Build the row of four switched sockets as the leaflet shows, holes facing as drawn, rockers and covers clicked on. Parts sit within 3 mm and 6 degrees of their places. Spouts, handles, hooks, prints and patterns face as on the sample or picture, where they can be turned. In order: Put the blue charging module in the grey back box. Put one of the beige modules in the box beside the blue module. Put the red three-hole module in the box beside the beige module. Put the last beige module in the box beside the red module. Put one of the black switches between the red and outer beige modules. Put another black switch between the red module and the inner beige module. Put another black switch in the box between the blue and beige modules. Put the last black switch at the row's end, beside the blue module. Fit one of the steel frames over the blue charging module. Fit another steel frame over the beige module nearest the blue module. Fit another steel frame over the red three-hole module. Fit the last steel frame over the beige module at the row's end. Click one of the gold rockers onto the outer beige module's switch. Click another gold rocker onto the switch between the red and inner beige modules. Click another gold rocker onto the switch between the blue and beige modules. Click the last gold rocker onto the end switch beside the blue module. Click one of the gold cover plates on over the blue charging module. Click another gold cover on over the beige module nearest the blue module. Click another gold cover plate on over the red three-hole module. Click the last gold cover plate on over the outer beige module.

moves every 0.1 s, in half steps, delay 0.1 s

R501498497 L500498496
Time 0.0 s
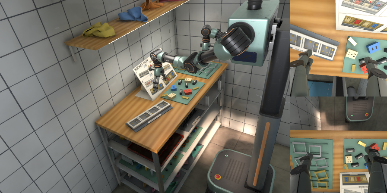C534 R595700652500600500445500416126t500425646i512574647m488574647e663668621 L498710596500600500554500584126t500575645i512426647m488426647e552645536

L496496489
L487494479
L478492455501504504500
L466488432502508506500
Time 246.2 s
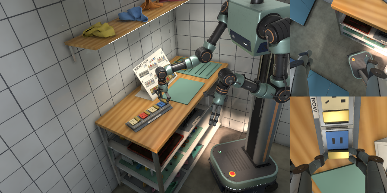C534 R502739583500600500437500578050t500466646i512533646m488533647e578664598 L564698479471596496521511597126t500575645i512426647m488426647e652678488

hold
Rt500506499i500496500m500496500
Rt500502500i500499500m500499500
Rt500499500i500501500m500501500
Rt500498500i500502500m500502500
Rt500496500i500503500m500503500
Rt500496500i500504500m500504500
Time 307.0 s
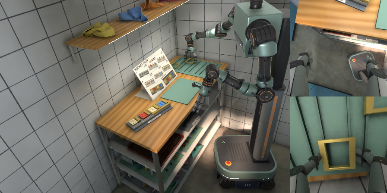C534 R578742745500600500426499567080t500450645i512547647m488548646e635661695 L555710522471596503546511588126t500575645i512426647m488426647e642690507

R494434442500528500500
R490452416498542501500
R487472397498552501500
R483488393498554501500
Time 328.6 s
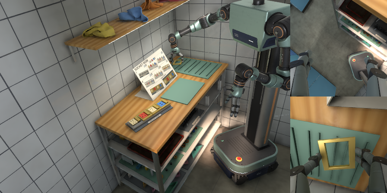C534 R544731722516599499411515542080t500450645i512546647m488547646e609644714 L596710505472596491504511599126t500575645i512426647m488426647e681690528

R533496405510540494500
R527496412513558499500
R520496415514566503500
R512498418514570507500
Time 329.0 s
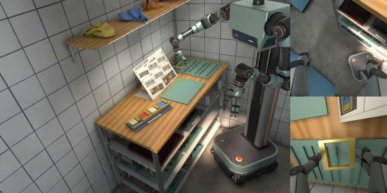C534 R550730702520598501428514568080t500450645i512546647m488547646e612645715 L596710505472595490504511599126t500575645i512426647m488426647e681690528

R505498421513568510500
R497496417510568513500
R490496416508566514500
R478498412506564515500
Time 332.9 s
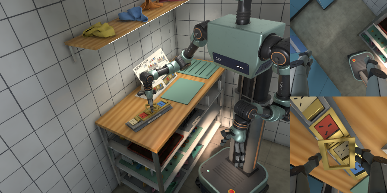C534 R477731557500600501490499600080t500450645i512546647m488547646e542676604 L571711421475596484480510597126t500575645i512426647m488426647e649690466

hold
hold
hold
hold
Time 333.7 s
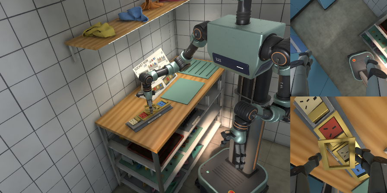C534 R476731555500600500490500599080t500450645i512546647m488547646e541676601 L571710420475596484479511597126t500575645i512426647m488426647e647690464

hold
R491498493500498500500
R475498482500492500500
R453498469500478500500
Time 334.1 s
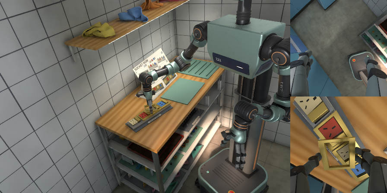C534 R475731555500600500489500599080t500450645i512546647m488547646e541676600 L571710421475595484479511597126t500575645i512426647m488426647e648690464

R436498459500462500500
R422496449501452502500
R416498447501450502500
R425502452501452502500
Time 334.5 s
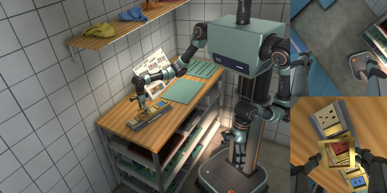C534 R462731547500600500465500594080t500450645i512546647m488547646e532678584 L571710421475596484479511597126t500575645i512426647m488426647e647690464

R437504461501460502500
R454508471498474501500
R473508481498486501500
R488508492
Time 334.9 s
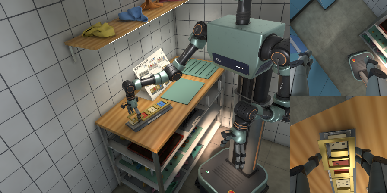C534 R448732538501600500441500581080t500450645i512546647m488547646e522674569 L571710420475596484479511597126t500575645i512426647m488426647e648690464

R497506497
R500502500501500502500
hold
hold
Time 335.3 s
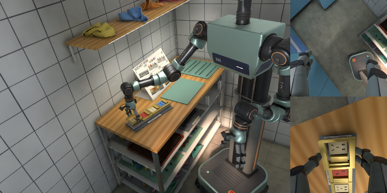C534 R446734537500600500439500579080t500450645i512546647m488547646e520673566 L571710421475596484479511597126t500575645i512426647m488426647e648690464

R503506503500504500500
R503512503500506500500
R503512503
R503510501
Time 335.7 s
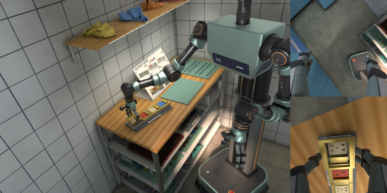C534 R446736537500600500440500580080t500450645i512546647m488547646e520673566 L571710421475596484479511597126t500575645i512426647m488426647e648690464

R502510499
R501512497
R502514499
R502516499
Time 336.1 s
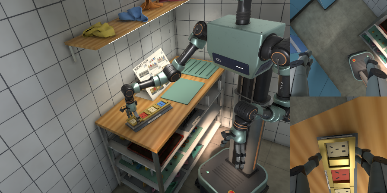C534 R446738537500600500441500580080t500450645i512546647m488547646e520673565 L571710421475596484479511597126t500575645i512426647m488426647e648690464

R503510501
hold
hold
Rt500544489i500465494m500464494
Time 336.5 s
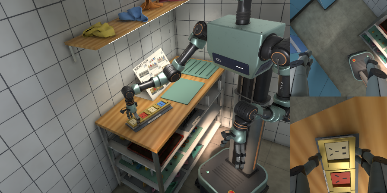C534 R446741537500600500441500580079t500450645i512546646m488547646e520673565 L571710421475596484479511597126t500575645i512426647m488426647e648690464

Rt500552483i500459490m500457490
R503500501t500553482i500457489m500456489
R503506501t500553482m500455489
R502512499
R503520501
R503528501
R503534501
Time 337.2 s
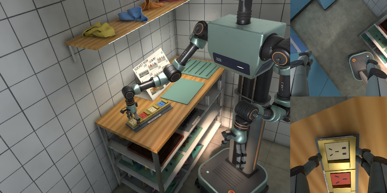C534 R446741537499600500441500580078t500451645i512546646m488547646e520672564 L572710421475595484479511597126t500575645i512426647m488426647e648690464

R503534501
R503534501
R503528501
R503518501
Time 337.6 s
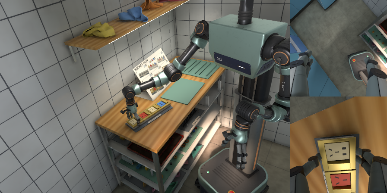C534 R446742537498600500441499580078t500451644i512546646m488547646e520672564 L572710420475595484479511597126t500575645i512426647m488426647e647690464

R503510501
R503504501
R503500501
hold
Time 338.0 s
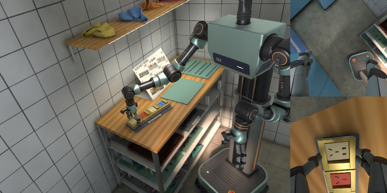C534 R446742537499600500441499580078t500451644i512546646m488547646e520673564 L571710420475596484479511597126t500575645i512426647m488426647e647691464

hold
R503496501
R503494501
hold
R503492501
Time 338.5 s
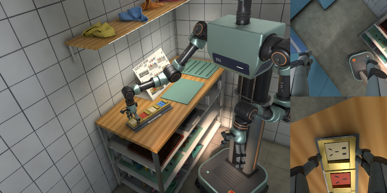C534 R446741537500600500441499580078t500451644i512546646m488547646e520673565 L571710420475596484479511597126t500575645i512426647m488426647e648691464

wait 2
Rt500529497i500477498m500476498
Rt500501500i500500501m500500501
Rt500499500i500501500m500501500
Rt500498500i500502500m500502500
R502496499t500497500i500503500m500503500
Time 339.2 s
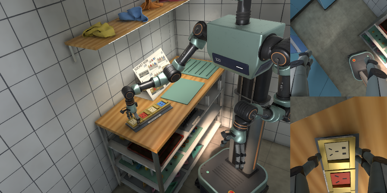C534 R446741537500600500441499580083t500448644i512548647m488549647e521673565 L571710421475596484479511597126t500575645i512426647m488426647e648690464

Rt500494500i500508500m500507500
Rt500490501i500511500m500510500
Rt500493501i500509500m500508500
Rt500497501
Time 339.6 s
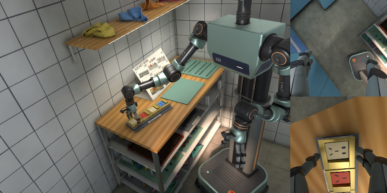C534 R446741537500600500441500580095t500442645i512554647m488555647e520673565 L571710421475596484479511597126t500575645i512426647m488426647e648690464

Ri500501500
Rt500501500
hold
R503490501
R504478500
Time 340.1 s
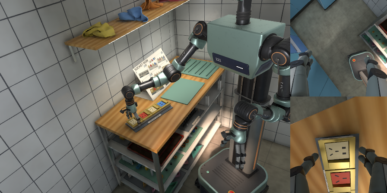C534 R446741537500600500441500580102t500440645i512559647m488559647e520673565 L571710421475596484479511597126t500575645i512426647m488426647e648690464

R514462499
R535446495499498503500
R558440490499492507500
R578446486496488512500
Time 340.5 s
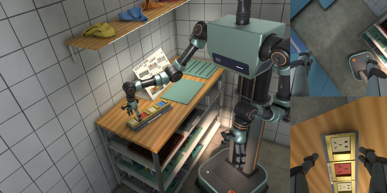C534 R450732536498600499440499580102t500440645i512559647m488559647e523675568 L571710421475596484479511597126t500575645i512426647m488426647e648690464

R592454483494486513500
R598460480494484513500
R597464478494482513500
R597466478493482514500
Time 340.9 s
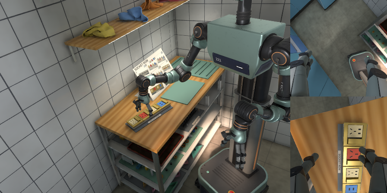C534 R469723532488599495431495573102t500440645i512559647m488559647e538683578 L571710421475596484479511597126t500575645i512426647m488426647e648690464

R601466479493484514500
R600466480493484514500
R596466481493484514500
R591468481494486511500
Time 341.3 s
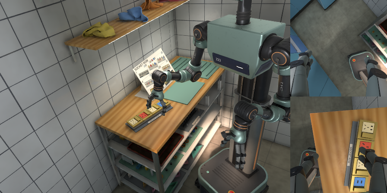C534 R489716528478597488424491564102t500440645i512559647m488559647e556688582 L571710421475596484479511597126t500575645i512426647m488426647e647690464

R573474484496490506500
R551482488
R528490495
R513496499500500500500
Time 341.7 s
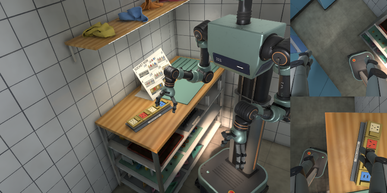C534 R503711524475596484421489560102t500440645i512559647m488559647e574691576 L571710420475596484479511597126t500575645i512426647m488426647e647690464

hold
hold
hold
hold
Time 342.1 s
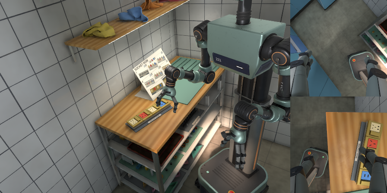C534 R504711524475596484421489560102t500440645i512559647m488559647e576691574 L571710420475596484479511597126t500575645i512426647m488426647e647690464

hold
hold
hold
hold
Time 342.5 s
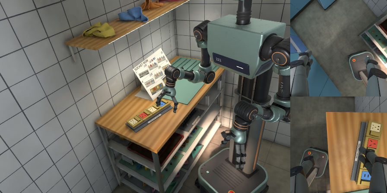C534 R504711524475596484421489560102t500440645i512559647m488559647e576691574 L571710420475596484479511597126t500575645i512426647m488426647e647690464

hold
hold
hold
hold
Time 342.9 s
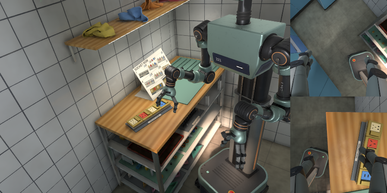C534 R504711524475596484421489560102t500440645i512559647m488559647e576691574 L571710420475596484479511597126t500575645i512426647m488426647e647690464

done
